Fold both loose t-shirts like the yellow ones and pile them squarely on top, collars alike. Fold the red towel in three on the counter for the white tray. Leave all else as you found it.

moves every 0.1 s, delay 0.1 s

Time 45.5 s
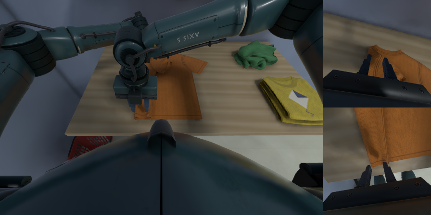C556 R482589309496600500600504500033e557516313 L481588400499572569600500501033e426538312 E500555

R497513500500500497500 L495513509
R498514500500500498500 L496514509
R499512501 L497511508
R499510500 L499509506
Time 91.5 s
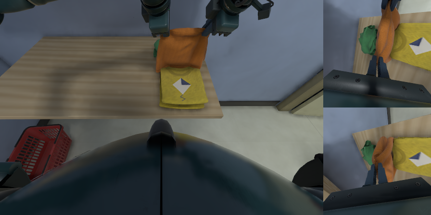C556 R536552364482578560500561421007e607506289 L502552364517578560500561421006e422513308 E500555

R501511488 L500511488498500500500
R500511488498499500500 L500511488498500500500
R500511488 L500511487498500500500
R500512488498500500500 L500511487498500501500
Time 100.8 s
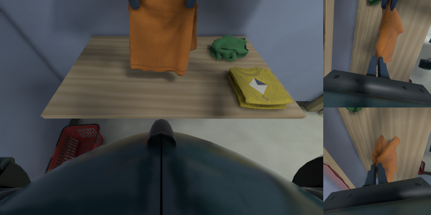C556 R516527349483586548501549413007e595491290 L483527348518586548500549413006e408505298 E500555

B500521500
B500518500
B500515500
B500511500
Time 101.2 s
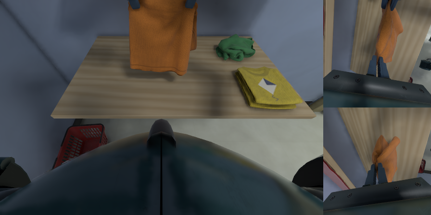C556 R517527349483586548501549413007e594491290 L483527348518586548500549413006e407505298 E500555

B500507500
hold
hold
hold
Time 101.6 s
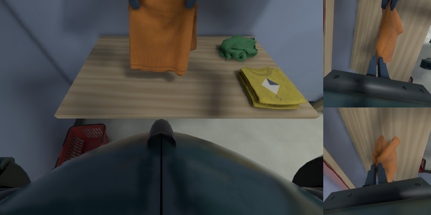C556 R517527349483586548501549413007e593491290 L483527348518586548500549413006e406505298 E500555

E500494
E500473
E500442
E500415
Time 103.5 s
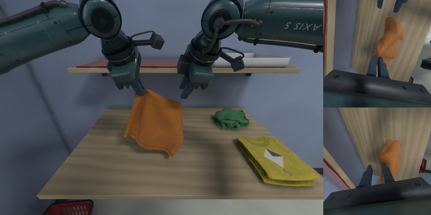C529 R517537344483585549500550413032e593501285 L483536343518585549500550413006e406515293 E500528

R504498500499500501500 L500492499
R508497499499499503508 L501491500502500500500
R515497498498497506500 L503489500503500500500
R523497497497495509505 L504487499504501500500
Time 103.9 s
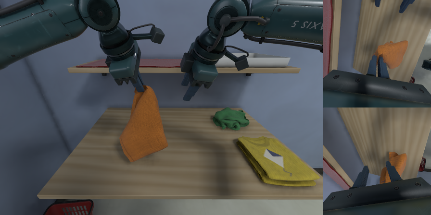C529 R519536343480585548500549413049e595502284 L483532343518584552500552415006e407513292 E500528

R529497497497494512500 L505486499504501499500
R530497497496493513505 L505485499504501498500
R528497496495493513500 L506485499504501498500
R526498496495493513503 L506484499504501499500
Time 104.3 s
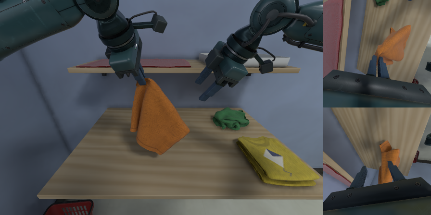C529 R531534342461583541500544410059e609511279 L485526343520580556500557418006e408511292 E500528

R522501497496494513500 L506485499504501499500
R518504497496495513503 L506485498505501499500
R515509497495495513500 L507485498505501498500
R513514497495495513503 L508484498505501498500
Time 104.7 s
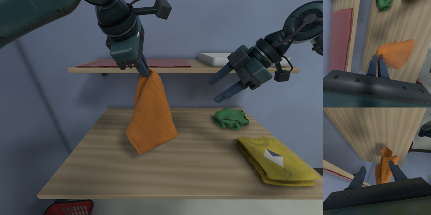C529 R540535341442575531500538408065e618521274 L488520342522576561500563422006e409509291 E500528

R512520498495495514500 L509484499505501499500
R511523497494495514500 L509484499505501499500e506490497
R510523497495496513500 L509485499504501499500
R507521497496496511500 L508486498504501498500
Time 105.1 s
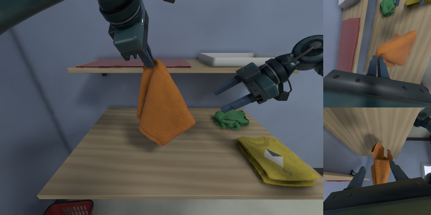C529 R545544339426564521500530405068e624531269 L491513342524571566500568427006e411506290 E500528

R505517498497497508500 L506490499
R503512499497498506500 L504493500502500499500
R501506500 L502496500
hold
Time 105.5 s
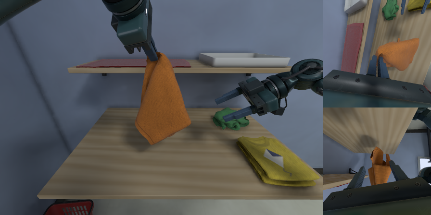C529 R547550339418556515500526403068e626537267 L494509341526569568500570429006e413504290 E500528

R499500500500500500500
hold
hold
hold
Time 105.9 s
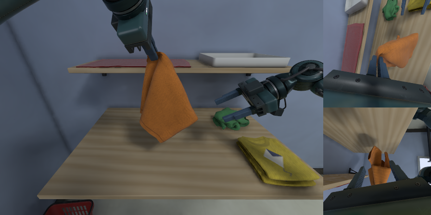C529 R546550339418555515500526403068e626537267 L494509341526569568500570429006e413504290 E500528

hold
hold
hold
hold
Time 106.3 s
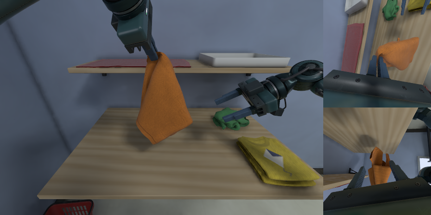C529 R546550339418556515500526403068e626537267 L494509341526569568500570429006e413504290 E500528

hold
hold
hold
hold
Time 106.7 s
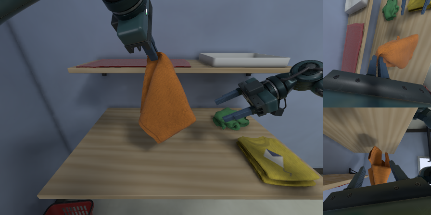C529 R546550339418556515500526403068e626537267 L494509341526569568500570429006e413504290 E500528

hold
hold
hold
hold
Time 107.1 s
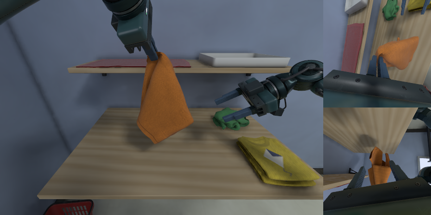C529 R546550339418556515500526403068e626537267 L494509341526569568500570429006e413504290 E500528

hold
hold
hold
hold
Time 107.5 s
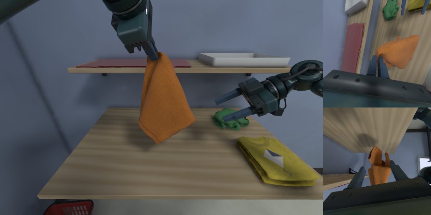C529 R546550339418556515500526403068e626537267 L494509341526569568500570429006e413504290 E500528

hold
hold
hold
hold
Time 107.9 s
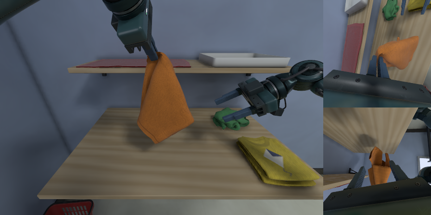C529 R546550339418556515500526403068e626537267 L494509341526569568500570429006e413504290 E500528

hold
hold
hold
hold
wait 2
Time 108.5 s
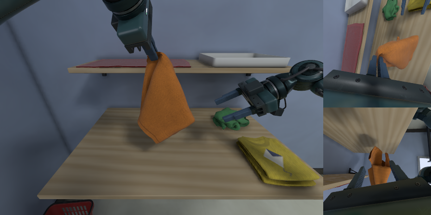C529 R546550339418556515500526403068e626537267 L494509341526569568500570429006e413504290 E500528

hold
R498504499499500502500
R496508497498499504500e501501498
R493513496497498507500
R490516495496498510496
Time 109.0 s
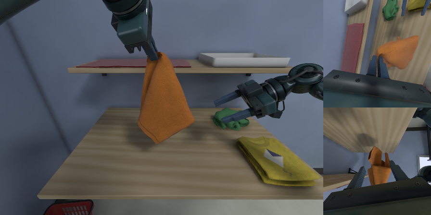C529 R546552338417554514500524403068e627538266 L494509341526569568500570429006e413504290 E500528

R487520494495498511500
R485521494495497512497
R483520493495497513500
R482518494495498512500
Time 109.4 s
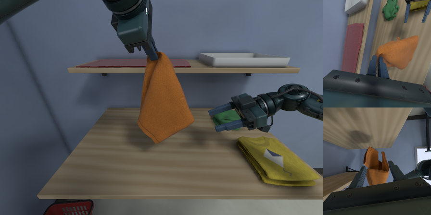C529 R540560336409540507500518402063e627543267 L494509341526569568500570429006e413504290 E500528

R482517494496498512500
R481516494496498512496
R480513494496499511500
R479511495496500511500
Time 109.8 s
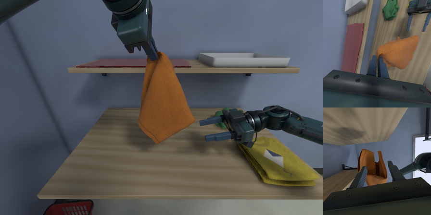C529 R533567333403523502500511401059e626550269 L494509341526569568500570429006e413504290 E500528

R477511495496500512500
R476510495496499512497e492516510
R475509495496499511500
R474508495497500511500
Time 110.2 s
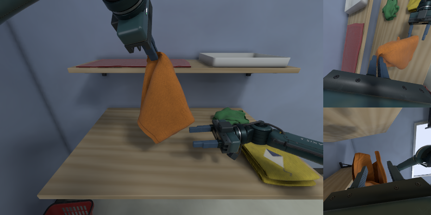C529 R523571331400506501500505400056e623556272 L494509341526569568500570429006e413504290 E500528

R473506496497500510500
R473505497498499508497
R473503498499500506500
R473501499499500504500
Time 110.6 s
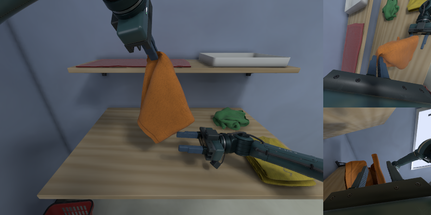C529 R511574329400492500500500400053e618565277 L494509341526569568500570429006e413504290 E500528

R473499500500500503500
R474499501500500502500e486507513
R476498501500500502500e486506512
R479497500e488504510
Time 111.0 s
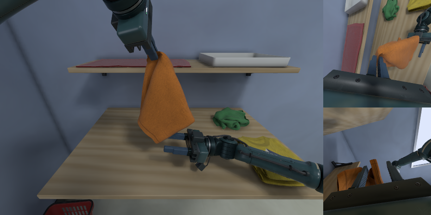C529 R500574329401487500500500400053e611570282 L494509341526569568500570429006e413504290 E500528

R484498500e491502508
R489498500
R494499500
R498500500
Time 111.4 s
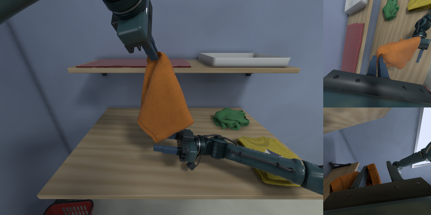C529 R493573329401486500500500400053e607571286 L494509341526569568500570429006e413504290 E500528

R500500500
hold
hold
hold
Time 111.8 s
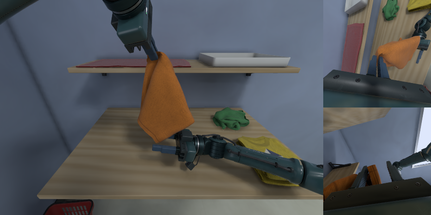C529 R492573329401486500500500400053e607571286 L494509341526569568500570429006e413504290 E500528

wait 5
R500502503500500500492
R500504506500501500486
R500505506
R500504505
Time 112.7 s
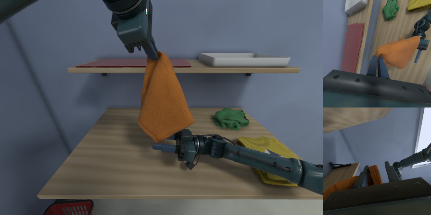C529 R492574330401486500500500400039e606572286 L494509341526569568500570429006e413504290 E500528

hold
R499501501
hold
R500500500500500500491
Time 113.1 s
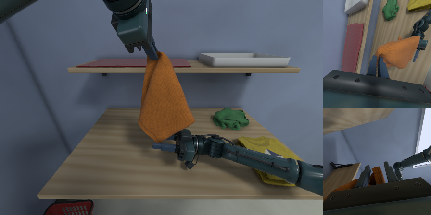C529 R492575332401486500500500400039e606572287 L494509341526569568500570429006e413504290 E500528

hold
R501500501
hold
R500500500500500500489
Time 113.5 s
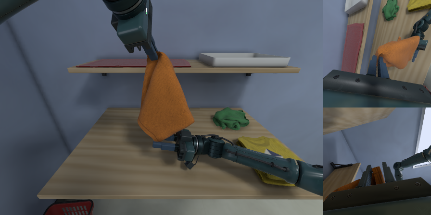C529 R492575332401486500500500400030e606572287 L494509341526569568500570429006e413504290 E500528

hold
hold
hold
hold
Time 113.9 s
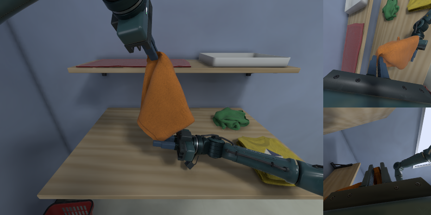C529 R492575332401486500500500400019e606572287 L494509341526569568500570429006e413504290 E500528

hold
hold
hold
hold
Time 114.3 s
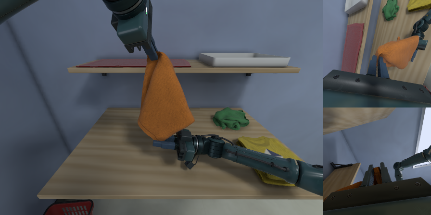C529 R492575332401486500500500400019e606572287 L494509341526569568500570429006e413504290 E500528

hold
hold
hold
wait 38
R500500500500500500490
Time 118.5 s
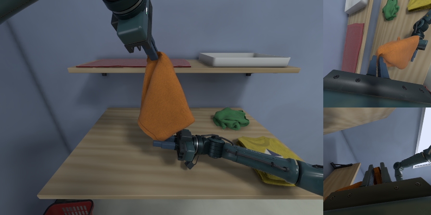C529 R492575332401486500500500400019e606572287 L494509341526569568500570429006e413504290 E500528

hold
hold
R500500500500500500497
hold
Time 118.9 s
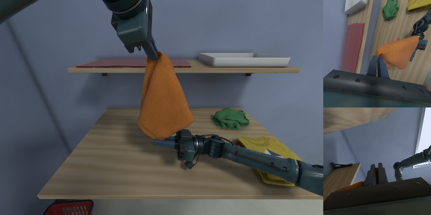C529 R492575332401486500500500400004e606572287 L494509341526569568500570429006e413504290 E500528

R500500500500500500506
hold
hold
R500500500500500500495
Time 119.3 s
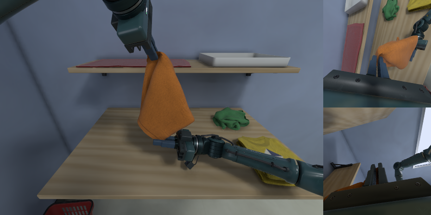C529 R492575332401486500500500400008e606572287 L494509341526569568500570429006e413504290 E500528

hold
hold
hold
hold
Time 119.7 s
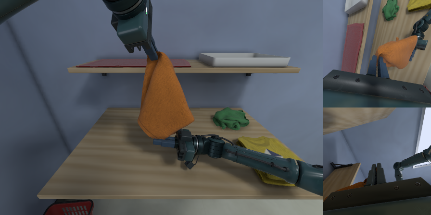C529 R492575332401486500500500400002e606572287 L494509341526569568500570429006e413504290 E500528

hold
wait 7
R505498500502500500500 L498501499500501499500
R512496500503501499500 L496502499499502499500
R519493500505502498500 L494504500498502498500
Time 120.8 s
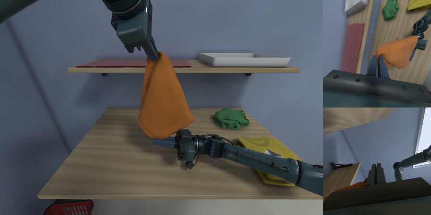C529 R493575332401486500500501400002e606572286 L494509341526568568500570429006e413504290 E500528

R525490500507503498500 L492505500498503497500
R531488500509503498500 L490506499497503496500
R533486500510503497500 L489506499496504496500
R533484500511503497500e520483482 L490506499496504496500
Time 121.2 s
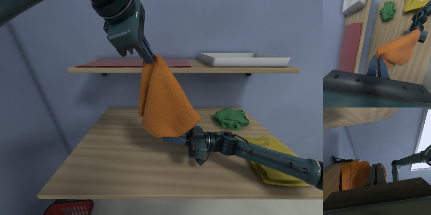C529 R503571332401489503496510401002e613568281 L490511341532570564500568427006e408508290 E500528

R531483500512503496500e519481482 L489507499496504496500
R528483500512504496500e516483483 L489507499496503496500
R526482501512504496500 L490506499496504496500
R522482501511504496500 L491506499497504496500
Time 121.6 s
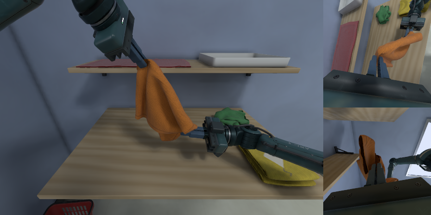C529 R517564332400494507492528404002e621561273 L486514341540571558500563423006e402513289 E500528

R519481500511504496500 L491506499497503496500
R514481500512504496500 L491505499497503495500
R511480501512504496500 L491504499496503495500
R507479501512504495500 L491505500496503496500
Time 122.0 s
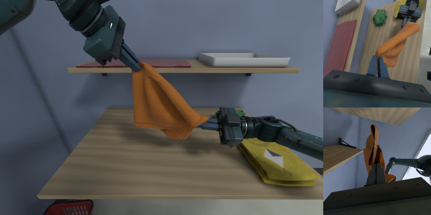C529 R525556332401498512488544411002e626556267 L482516340547571553500560420006e397518288 E500528

R505478502513504495500 L492504500497503497500
R504478502513505495500 L493504499497503496500
R503477502513505495500 L493504499497502496500
R503475501514505494500 L493504499497502497500
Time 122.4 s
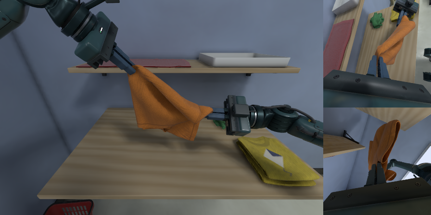C529 R527547333402502519486561422002e628552264 L479518340554570547499555417006e393522287 E500528

R503475502514505494500 L494503499498502497500
R502474502514505494500 L494503499498502496500
R502473502514505493500 L493503500497502496500
R501473502514506493500 L494503499497503496500e493505495
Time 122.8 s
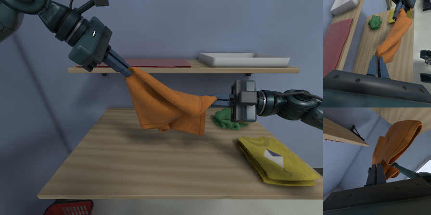C529 R528536334404506527487577437002e629547263 L476520339559569543500553415006e390526285 E500528

R502473503514506494500 L494504499497503496500
R501473502513506494500 L493505499497502496500
R500472502513506494500 L492505499497502495506
R499472502513506493500e498482501 L491504499497503495500
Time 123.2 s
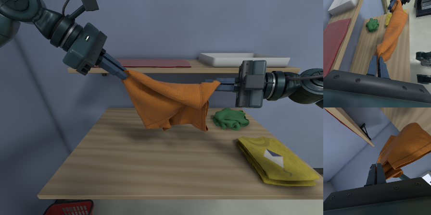C529 R529525335407509537491589455002e629542262 L473522339564567537500549413006e388528283 E500528

R498471503513506492500 L491506499497503494517
R495470503514507492500 L490507499496503493500
R492470503514508492500 L490508498496504493520
R491469503514508493500 L489508499497504493500
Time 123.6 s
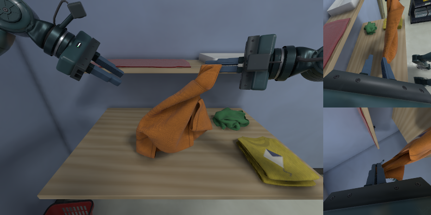C529 R528513336412511547498597474002e628535263 L469524338572562531500544410026e384534281 E500528

R490469503512507493500 L489509499497504492515
R489470503509506494500 L489510499496504492500
R488471503506505496500e489476507 L489512499496503492504
R487472502e488478508 L490512499496503492500
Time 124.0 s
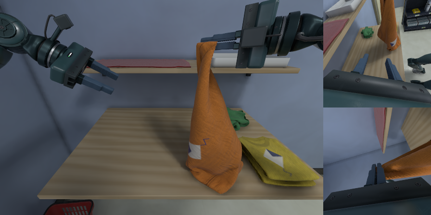C529 R524500337419510558506599491002e624525266 L464528338580555524500540408049e380540277 E500528

R487472502502500500500e487481510 L490513498496503493504
R486473502501500500500 L490514499496503493500
R485474502 L490515499496503492500
R483473501 L490517499496503492500
